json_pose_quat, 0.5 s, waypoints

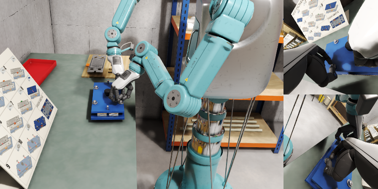R 418 32 61, 0 0 -100, -29 96 0, 2, tips 18 35 107, 18 57 109, 6 45 63. L 390 154 60, 1 0 -100, -70 -71 0, 1, tips 17 -35 107, 19 -57 109, 6 -44 63. Base. Camera 233 1105 635, 7 -87 -49, -99 -11 5
{"right": {"position": [0.418, 0.032, 0.061], "rotation": [0.000, -0.148, 0.989, -0.002], "gripper": 0.002, "thumb": [0.018, 0.035, 0.107], "index": [0.018, 0.057, 0.109], "middle": [0.006, 0.045, 0.063]}, "left": {"position": [0.390, 0.154, 0.060], "rotation": [0.001, -0.926, 0.378, -0.003], "gripper": 0.001, "thumb": [0.017, -0.035, 0.107], "index": [0.019, -0.057, 0.109], "middle": [0.006, -0.044, 0.063]}, "base": [0.000, 0.000, 0.000]}

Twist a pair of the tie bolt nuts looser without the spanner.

{"right": {"position": [0.417, 0.030, 0.060], "rotation": [0.002, -0.150, 0.989, -0.002], "gripper": 0.006, "thumb": [0.018, 0.031, 0.107], "index": [0.018, 0.060, 0.109]}, "left": {"position": [0.388, 0.155, 0.059], "rotation": [0.002, -0.925, 0.380, -0.001], "gripper": 0.005, "thumb": [0.017, -0.031, 0.107], "index": [0.019, -0.061, 0.108]}}
